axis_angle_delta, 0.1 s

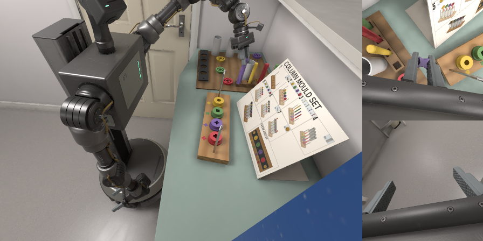R 16 -327 367, -71 -60 -37, -47 79 -39, 110. L 621 227 1056, 38 -33 -87, -66 -75 0, 17. Base. Camera 447 -599 1487, -11 66 -74, 98 18 2

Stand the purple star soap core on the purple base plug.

right position: 0.0 0.0 0.0
left position: -1.8 -6.3 1.3; rotation: -0.03 -0.03 -1.00 0.9; gripper: 1.3
base: 0.0 0.0 0.0
